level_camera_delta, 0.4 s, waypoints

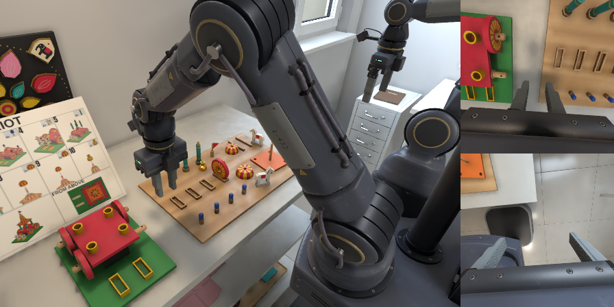R 443 338 829, 0 100 0, 71 0 71, 110. L -144 478 542, 0 100 0, 70 0 71, 28. Base. Camera 600, 1 57 82, 100 -3 0

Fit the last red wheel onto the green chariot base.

R500500500 L595512619500500500500 B500500500
